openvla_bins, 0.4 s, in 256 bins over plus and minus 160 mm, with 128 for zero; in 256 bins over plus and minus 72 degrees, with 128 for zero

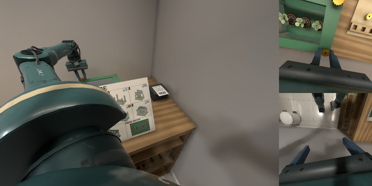R 315 127 95, 0 78 62, -61 -49 62, 110. L -389 -98 722, 0 78 62, -95 20 -25, 26. Base. Head 53 38. Camera 541, 0 -78 -62

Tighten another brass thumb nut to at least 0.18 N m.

128 128 128 128 128 128 255 128 128 128 128 128 128 83 128 128 128 128 128
